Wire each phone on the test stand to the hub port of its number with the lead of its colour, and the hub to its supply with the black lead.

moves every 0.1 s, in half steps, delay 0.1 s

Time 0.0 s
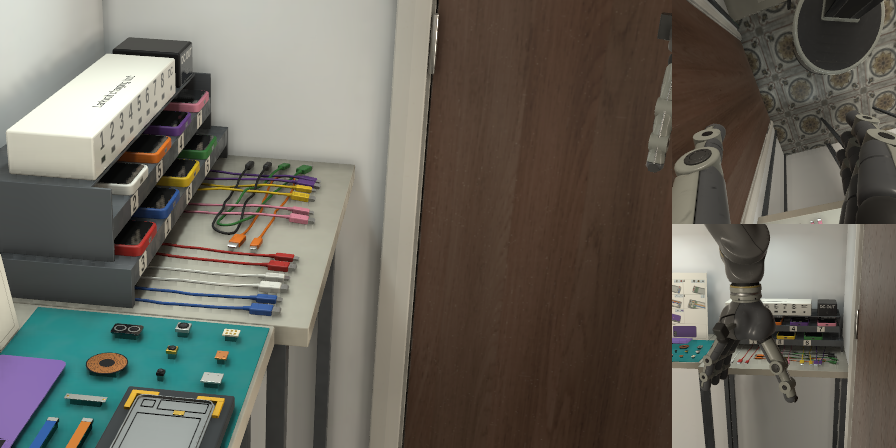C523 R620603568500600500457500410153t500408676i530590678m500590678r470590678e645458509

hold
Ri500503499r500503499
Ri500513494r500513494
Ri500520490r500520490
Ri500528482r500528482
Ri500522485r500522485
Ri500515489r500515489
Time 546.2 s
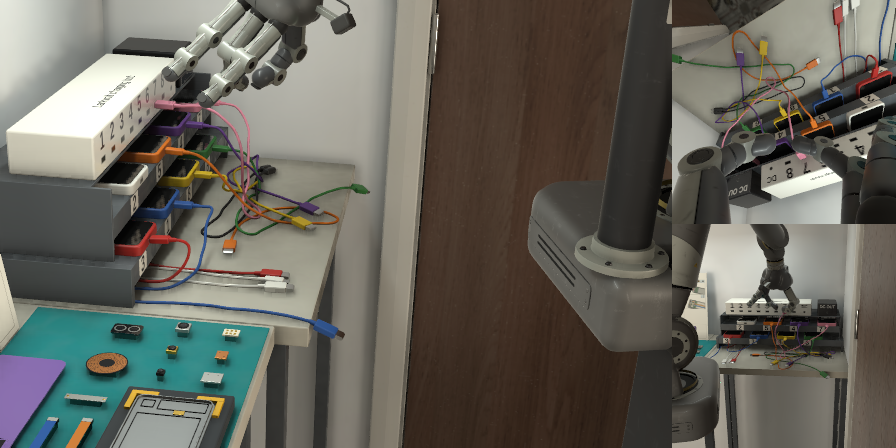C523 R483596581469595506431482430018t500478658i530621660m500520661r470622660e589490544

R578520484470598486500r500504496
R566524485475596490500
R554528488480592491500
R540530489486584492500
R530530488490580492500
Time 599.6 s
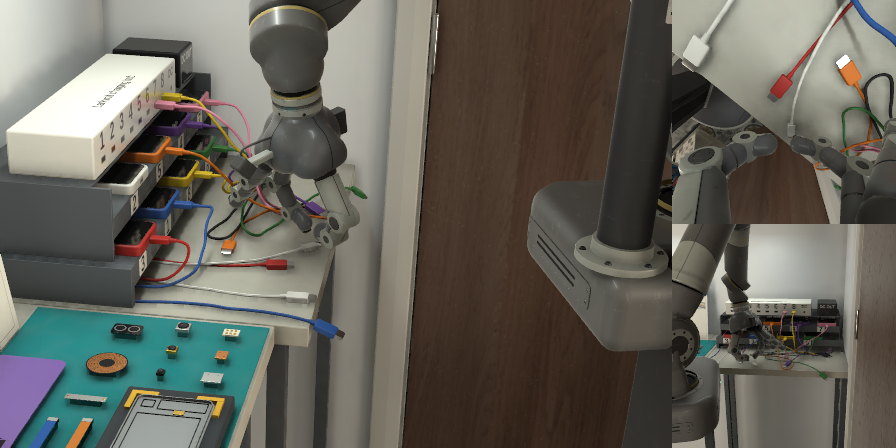C523 R500636557513598517435496576015t500480657i530625657m500518660r470625657e564504556

R491522501
R496520500
R498514501
R501506502
R502502499
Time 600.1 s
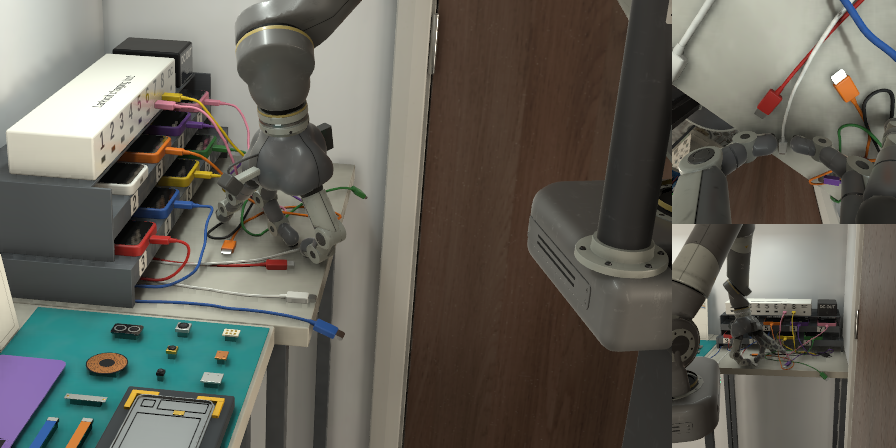C523 R497641557513598517435495576015t500480657i530625657m500518660r470625657e561506557

hold
hold
hold
R500498500t500505500m500495500
hold
R501498502m500495500
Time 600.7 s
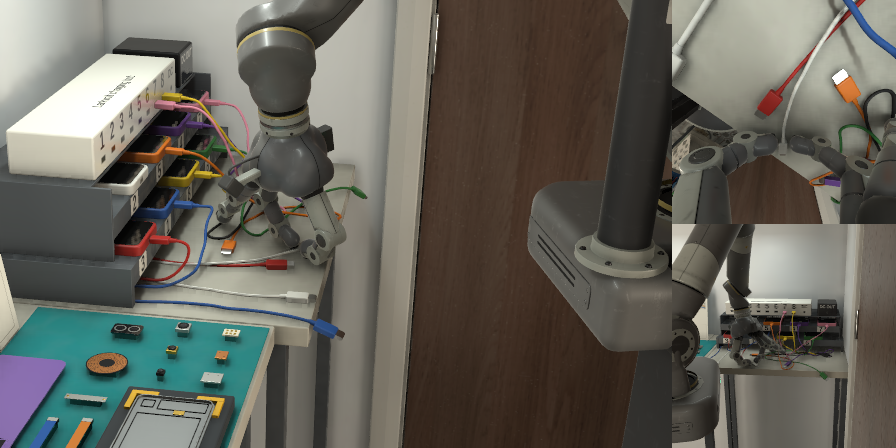C523 R497641557512598517435495576009t500482657i530625657m500515660r470625657e561506557

Rt500504500m500495500
Rm500495500
Rt500499500m500499500
Rt500505497i500496503m500490494r500498501
Rt500511493i500493506m500482488r500495504
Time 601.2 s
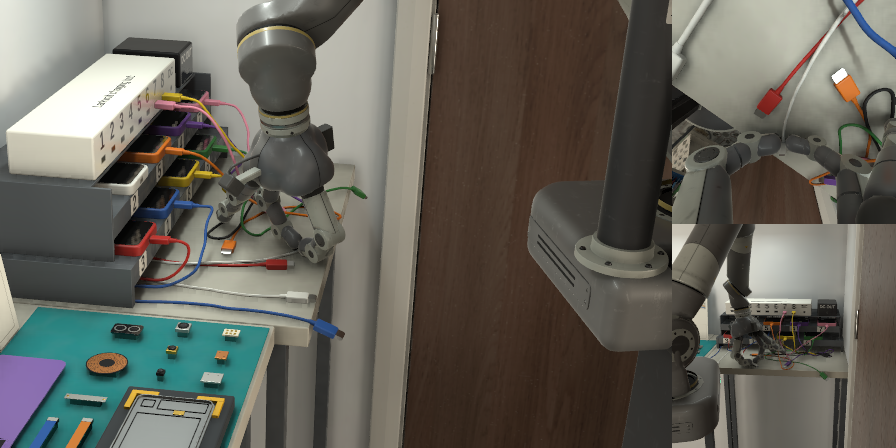C523 R498641557512598517435495576005t500484658i530624657m500512661r470624658e561506557

R500502500t500515491i500493506m500476484r500492506
Ri500492506r500492506
R500504500t500514492i500492506m500478486r500492506
R502506499t500515490i500492506m500476484r500492505
R502506499i500492505r500492505
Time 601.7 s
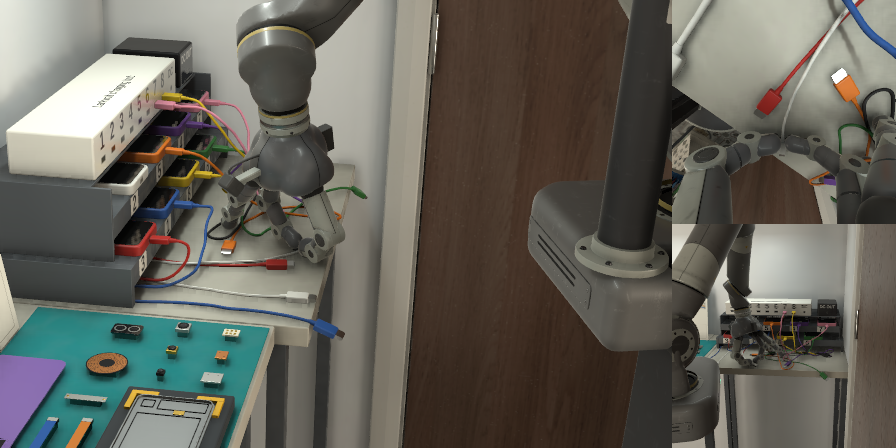C523 R498641557512598518435494576004t500484658i530615664m500512661r470613666e561506557

Ri500492505r500492505
Rt500515491i500492505r500492505
Ri500492505r500492505
Ri500492505r500492504
Rr500492504
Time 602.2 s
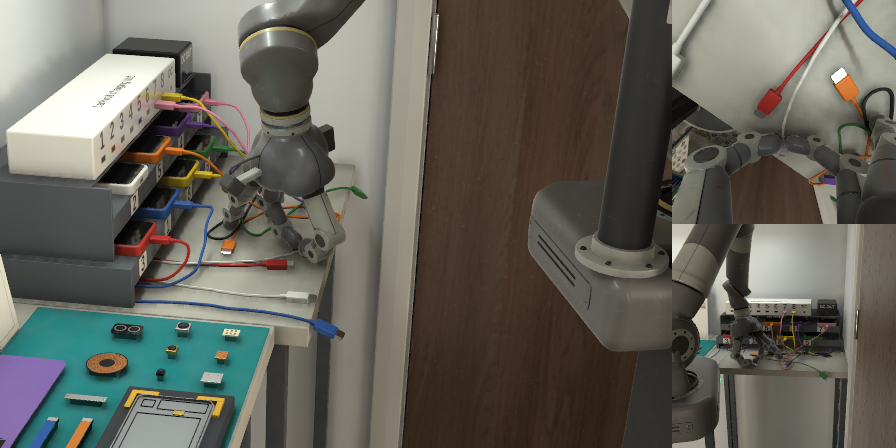C523 R498641557511598518435494576004t500484658i530613666m500512661r470601673e561506557

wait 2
Ri500492505r500498501
Ri500494504
R502504499t500511493i500498501m500483489r500508496
R502502499t500504497i500507495m500495496r500517491
Rt500500499i500509494m500502499r500526483
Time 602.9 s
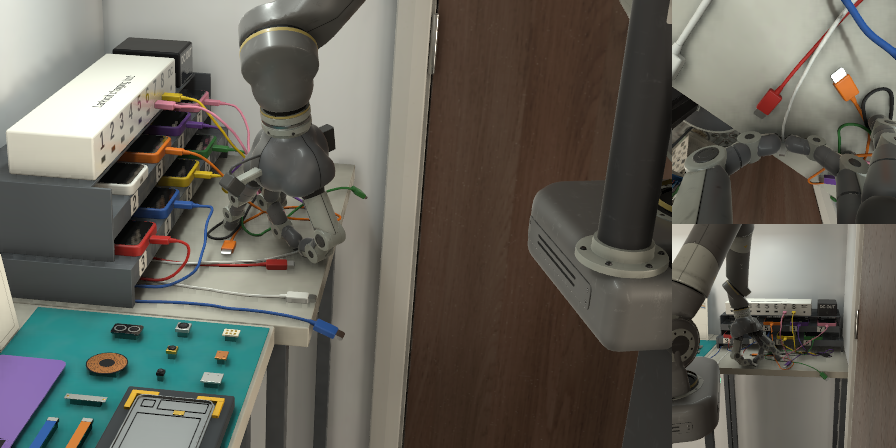C523 R498641557511598518435493576004t500484658i530613666m500512661r470599674e561506556

Rt500499499i500508494m500503499r500521485
R501500502t500499500i500507494m500503500r500514489
R502500503
hold
hold
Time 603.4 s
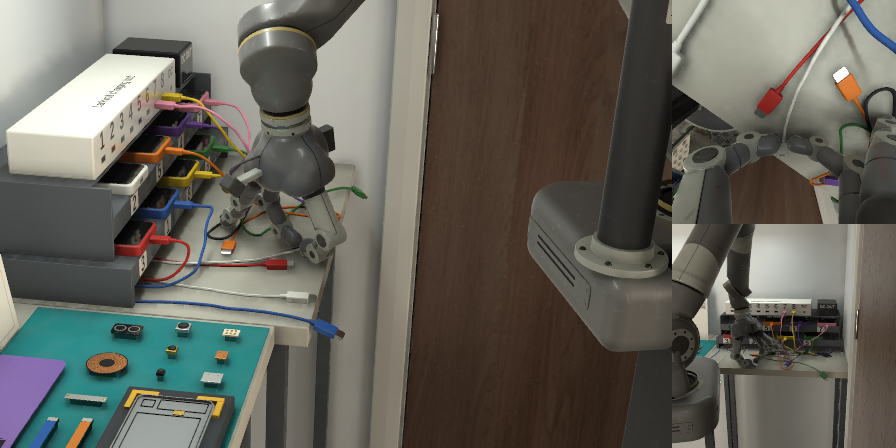C523 R498641557512598517435495576008t500484658i530620661m500515660r470625657e561506557

hold
Rt500498500i500505496m500502500
hold
hold
R500498500i500501499
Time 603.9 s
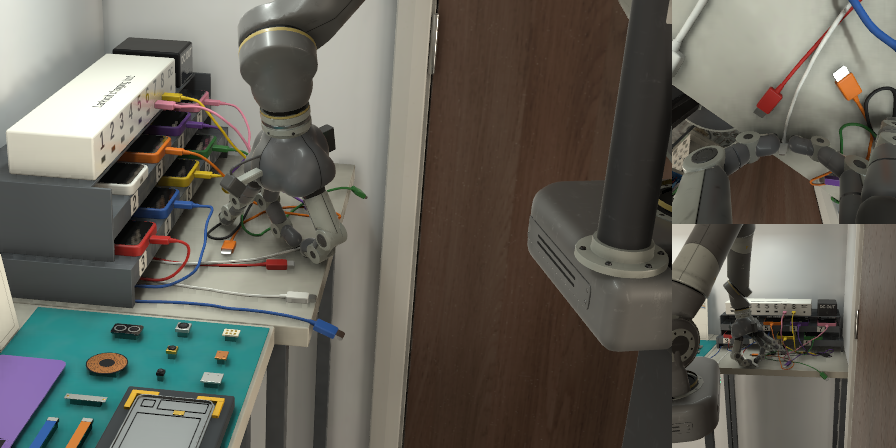C523 R498641557512598517435495576011t500482658i530624657m500516660r470625657e561506557

R500496500
R501496502500502500500
R501498502500504500500
R501498502500504500500
hold
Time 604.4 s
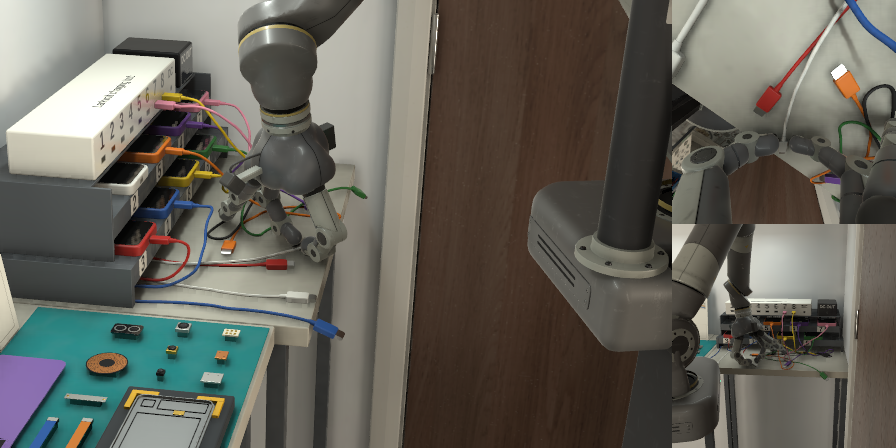C523 R498641558513598517436495577012t500482657i530625657m500517660r470625657e561506557

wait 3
Rt500505500m500495500
hold
Rm500495500
Rt500504500m500495500
Rt500502498i500499501m500494497r500499501
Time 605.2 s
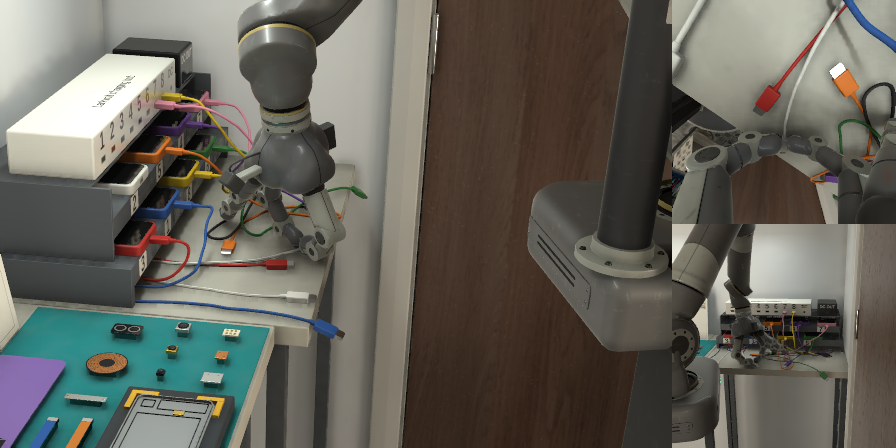C523 R498641558513598517436495577005t500485658i530625657m500513661r470625657e561506557

Rt500508495i500495504m500485491r500493506
Rt500514491i500493506m500477485
Rt500515491i500493506m500476484r500493506
Ri500492506r500492506
Rt500515490i500492506r500492506
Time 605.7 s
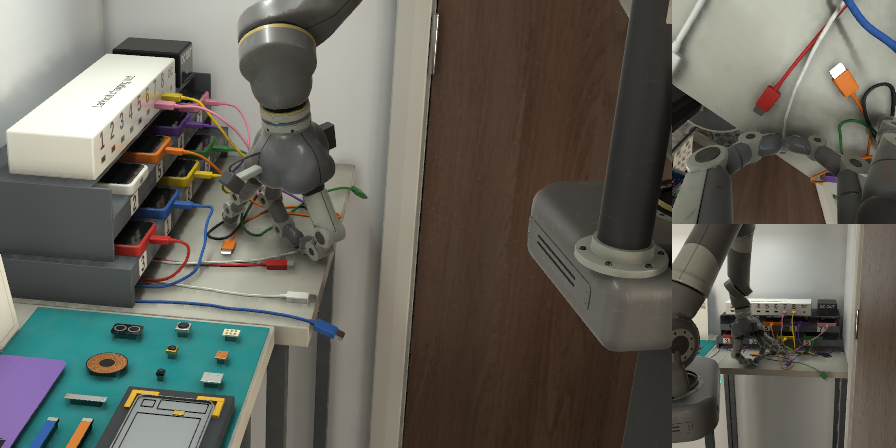C523 R498640558513598517436495577004t500485659i530618663m500513661r470618663e561506557

Ri500492506m500476484r500492506
Ri500492505r500492505
Rt500516490i500492505r500492505
R502502499i500492505r500493504
Ri500492505m500475484r500493504
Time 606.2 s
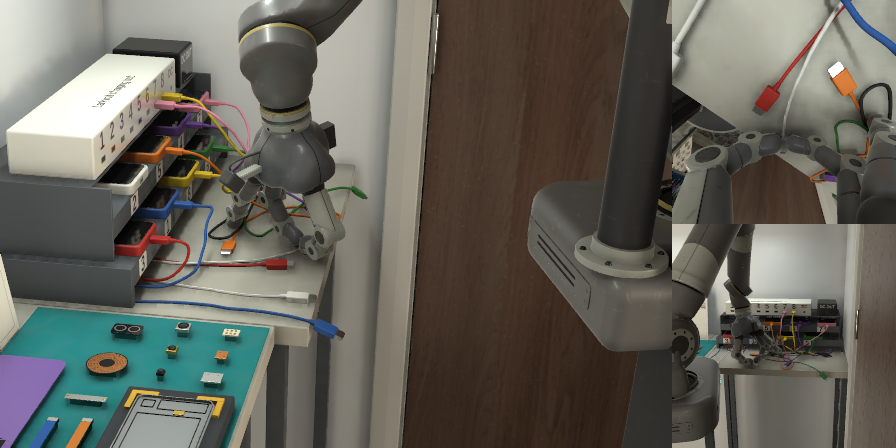C523 R498640558512598517437494577004t500485659i530611668m500512661r470606671e561506557

R502506499
R502508499t500516489i500492505r500495502
R502510499
R502512499i500492505r500497501
Rr500496502
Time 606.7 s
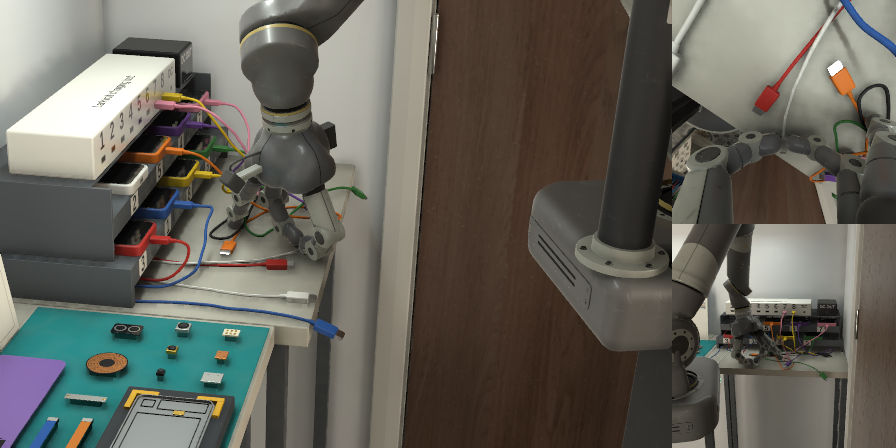C523 R498640558512598518437493577004t500485659i530610668m500513661r470598675e561506556

hold
hold
hold
R502506499t500515490i500494504m500475483r500500499
R502504499t500510493i500499501m500482488r500509495
R502502499t500502497i500509494m500494495r500517491
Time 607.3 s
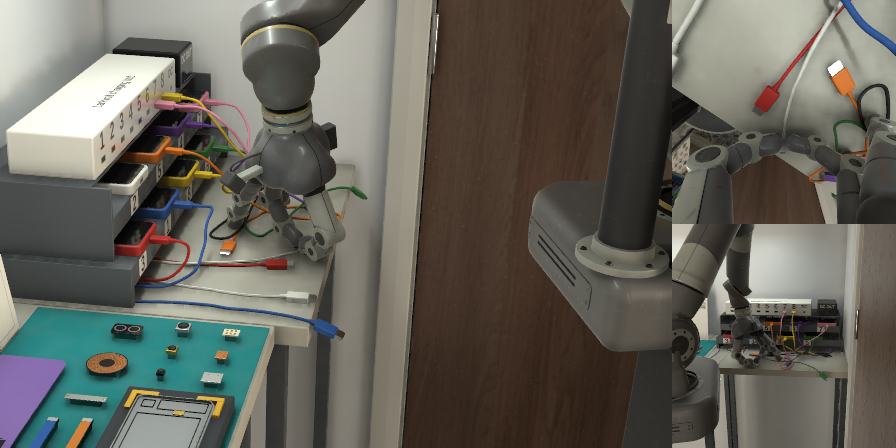C523 R498640558511598518437493577004t500486658i530610669m500513662r470594676e562505556

Rt500497499i500510493m500503498r500524486
R500504500t500496499i500509493r500519487
Rt500496500i500506495m500505500r500513490
Rt500498500i500506495m500503500
Rm500501500
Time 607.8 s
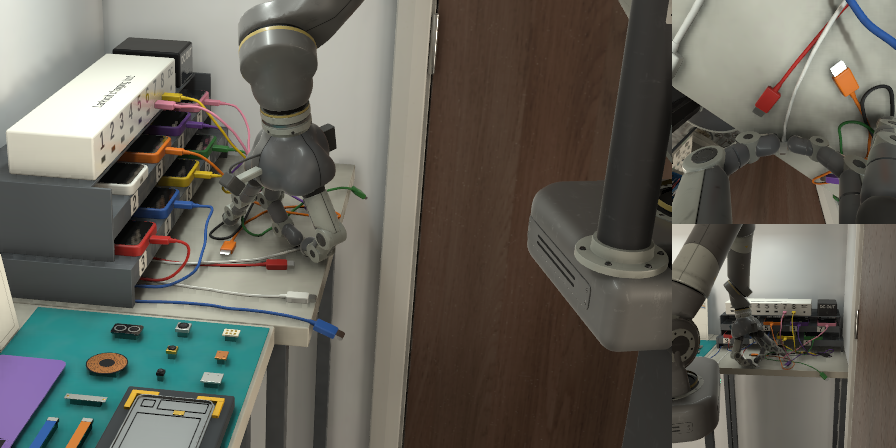C523 R498641558513598517436495577011t500482658i530621660m500516660r470619662e561506557

Rr500505496
Ri500502498r500505496
Rt500504500m500496500r500503497
hold
Rt500504500m500496500
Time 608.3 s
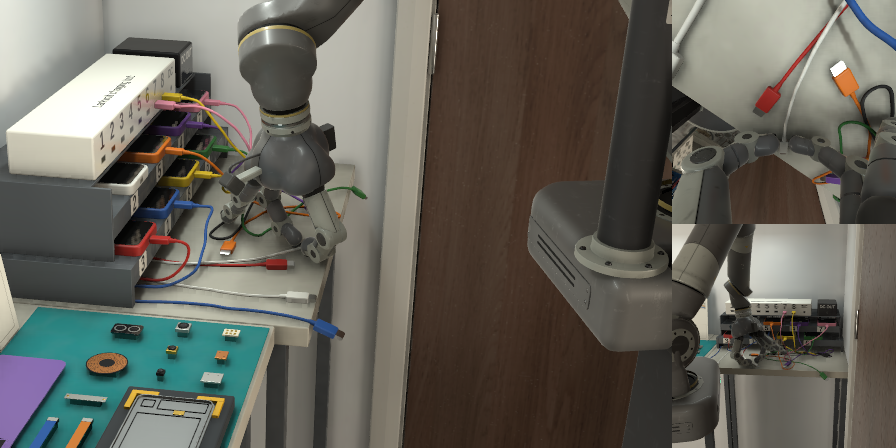C523 R498641558513598517436495577009t500483657i530623659m500515660r470623659e561506557

Rt500504500m500495500
Rt500499500m500499500
Rt500504497i500501499m500491495r500502498
Rt500510493i500497502m500482489r500498501
Rt500515491i500493505m500477485r500495504
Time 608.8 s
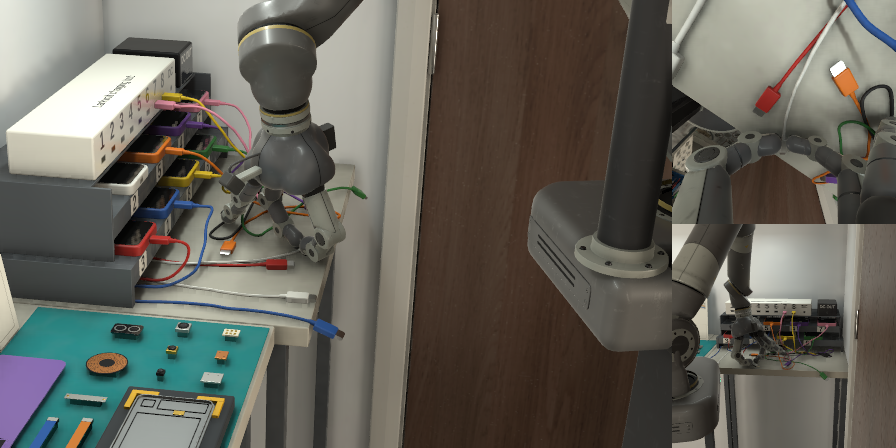C523 R498641558513598517436495577005t500485658i530622660m500513660r470620661e561506557

Ri500492506r500493505
Ri500494504r500495504
Ri500495503r500497502
Rt500516490i500496503m500477485r500499500
hold
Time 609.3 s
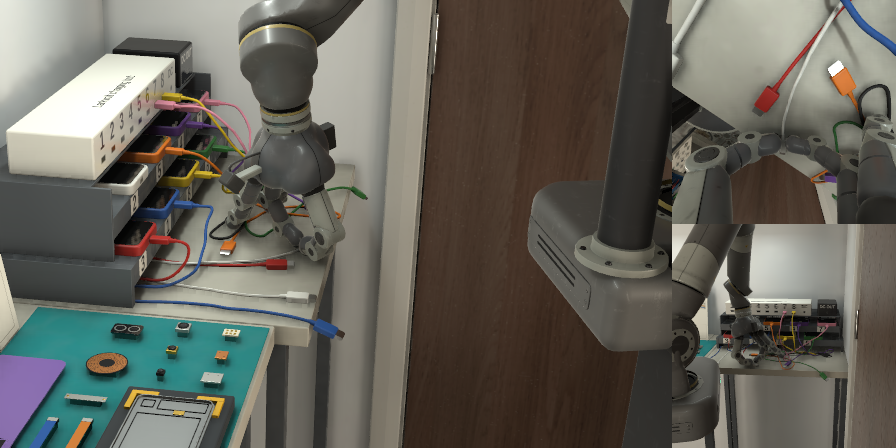C523 R498640558512598518437494577004t500484659i530611668m500512660r470608670e561506557

hold
hold
R502506499
hold
hold
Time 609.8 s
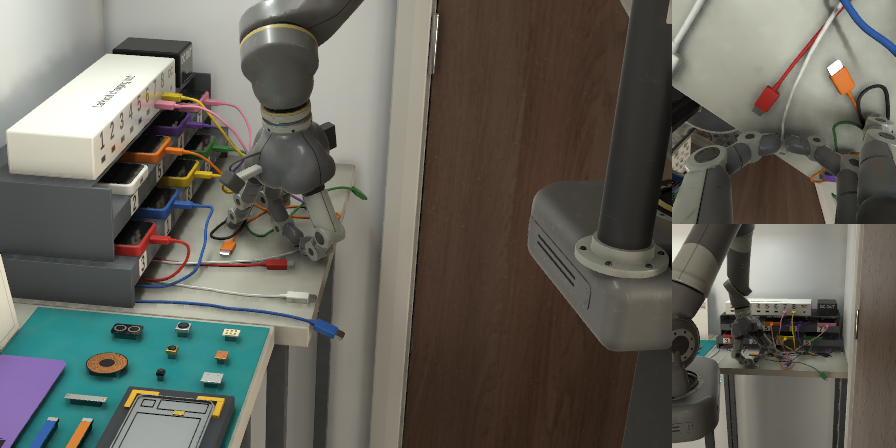C523 R498640558512598518437494577004t500484659i530611668m500511660r470603673e561506557

hold
hold
Ri500497502r500505497
hold
R502508499502498499500
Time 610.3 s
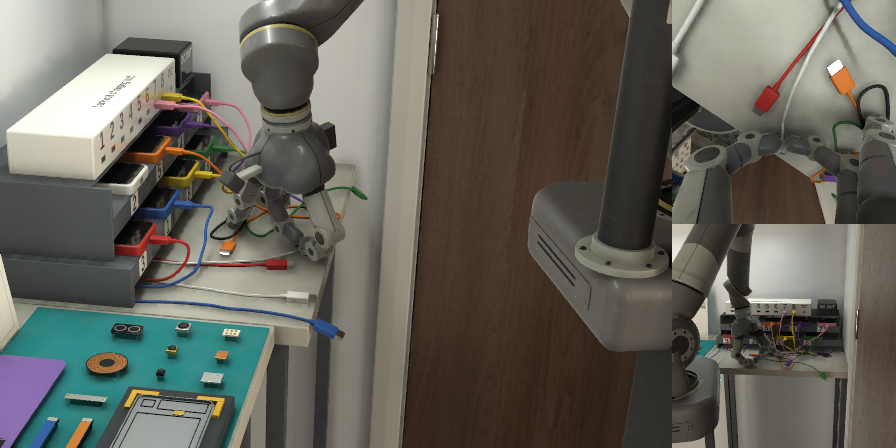C523 R498640558512598518437494577004t500484659i530611668m500511660r470604673e561506556

R503510498503498501500
R502510496503500501500
R502510499500500500500
hold
hold
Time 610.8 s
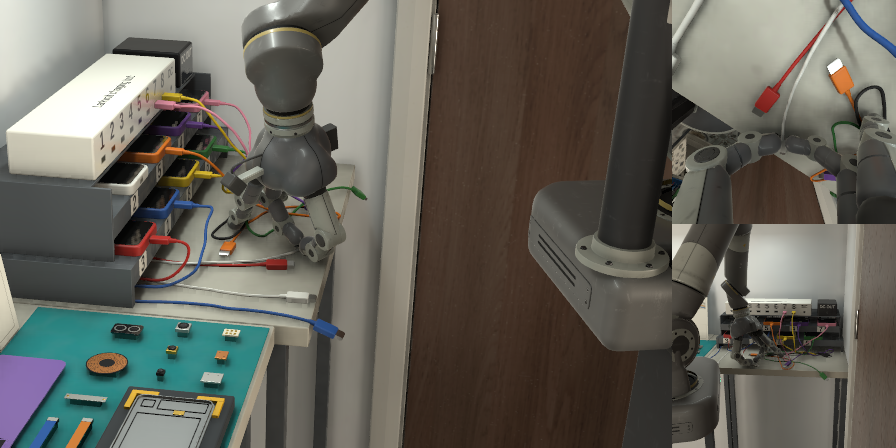C523 R498640558510597520436491576004t500484659i530608670m500512660r470607671e562505555

R502504499
R502498499e501502506
R503488498503498498500e504496500
R503480498507498500500
R500474493511498503500
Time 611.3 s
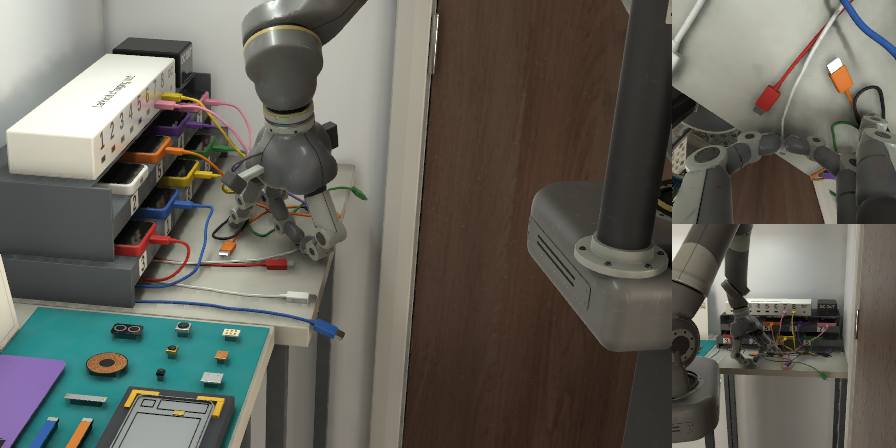C523 R498639557510597522436490576003t500483660i530606671m500509658r470607671e563504554

R500472488512498504500t500518487m500485493
R501482490508498502500t500516489m500485493
R502494496m500485493
Rt500516489
Rm500484492
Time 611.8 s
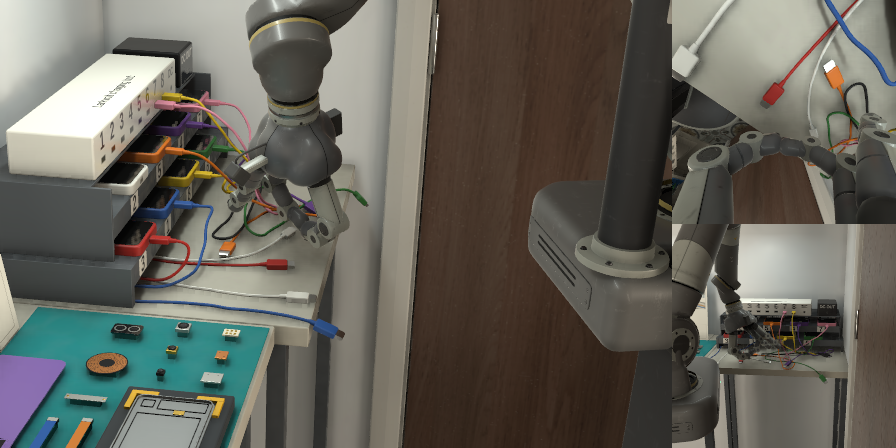C523 R498634556508596528435483574000t500486659i530606672m500504655r470608671e564501550

hold
Rt500516489
Rt500513490i500498501m500488494r500497502
Rt500510493i500495503m500493498r500494504
Rt500506495i500494503m500499501r500492505
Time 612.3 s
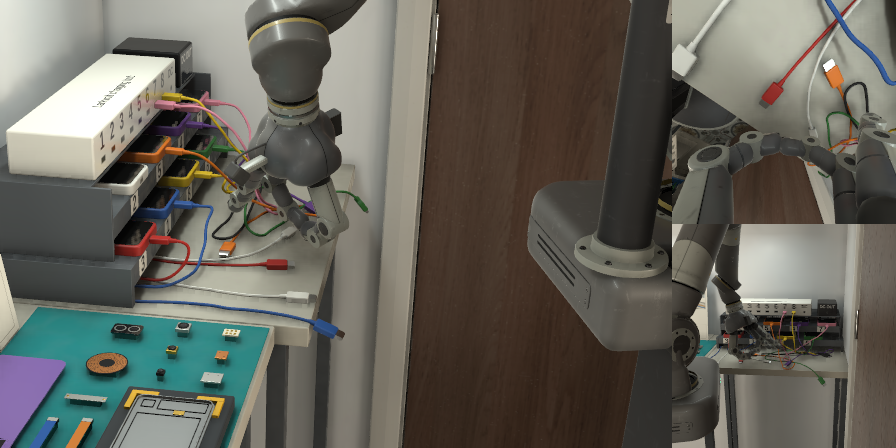C523 R498634556508596528435483574000t500486660i530603673m500504655r470606671e564501550

Rt500502497i500501500m500504503r500497502
Ri500509494r500505496
Ri500515491m500503503r500510493
Ri500515490r500511492
Rt500501499i500513491r500512492
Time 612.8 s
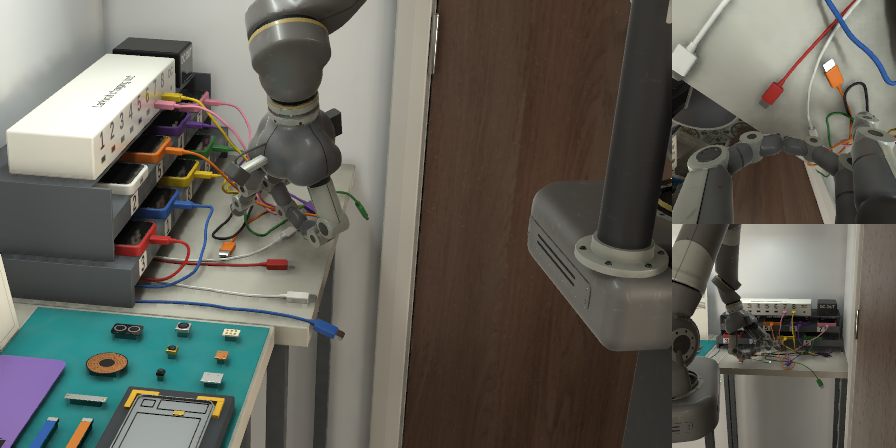C523 R498634556508596528435484574000t500487658i530605673m500508658r470604673e564501550

Rt500502499m500499500r500511492
Rt500507496i500507495m500490495r500509493
Rt500512492i500504497m500482488r500504497
Rt500511493i500498501m500484490r500498501
Rt500507496i500491506m500491494r500493504
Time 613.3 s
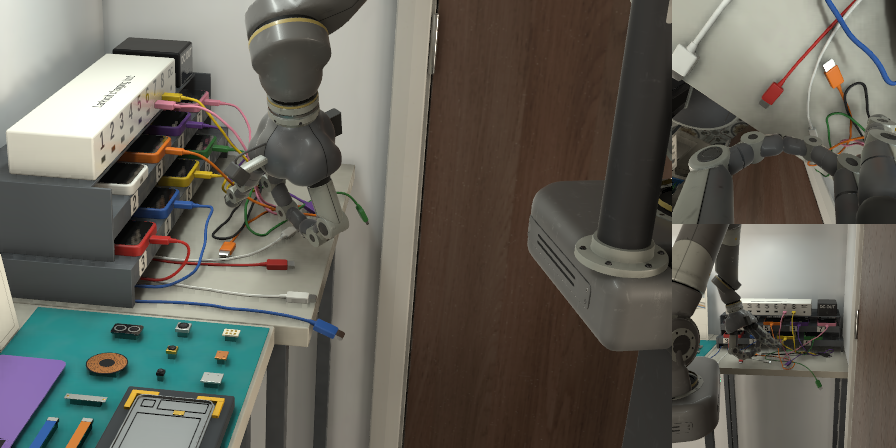C523 R498634556508596528435483574000t500489657i530613666m500506657r470611668e564501550

Rt500502498m500497498r500491506
Rt500498500i500492505m500503501
Ri500498501m500503501r500507496
Rt500498500i500503498r500511493
Rt500500499i500506496m500501500r500512492
